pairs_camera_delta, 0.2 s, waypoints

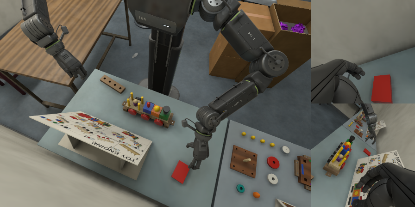R -318 -125 661, -6 46 89, 79 56 -24, 21, tips 12 22 105, 20 56 106, 5 56 106, -8 34 56, -18 32 50. L 146 225 668, -24 53 81, -6 -85 53, 73, tips 13 4 104, 20 -82 106, 6 -82 106, -8 -34 56, -18 -33 50. Base. Camera 801, 6 -46 -89

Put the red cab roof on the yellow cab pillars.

R: position x=+1 y=+0 z=+1 grip=-1 thumb thumb_x=+0 thumb_y=+0 thumb_z=+0 index index_x=+0 index_y=+0 index_z=+0 middle middle_x=+0 middle_y=+0 middle_z=+0 ring ring_x=+0 ring_y=+0 ring_z=-1 little little_x=+0 little_y=+0 little_z=+0 | L: position x=-5 y=+15 z=+4 rotation rx=+1.0 ry=-6.5 rz=-9.5 grip=-1 thumb thumb_x=+0 thumb_y=-1 thumb_z=+0 index index_x=+0 index_y=+0 index_z=+0 middle middle_x=+0 middle_y=+0 middle_z=+0 little little_x=+0 little_y=+0 little_z=-2 | base forward=+0 left=+0 turn_left=+0.0
